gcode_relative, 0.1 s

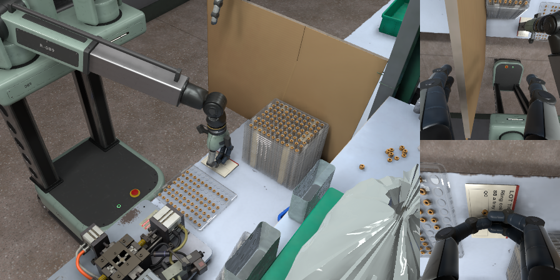R 667 108 9, 8 1 -100, -9 100 0, 0, tips 0 -6 128, 12 5 129, -12 3 130. L 523 323 425, 0 0 -100, 0 -100 0, 126, tips 0 75 145, 12 -74 147, -12 -74 147. Camera 1249 -600 1034, -47 53 -71, 75 66 -1

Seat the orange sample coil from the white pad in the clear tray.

G4 P0
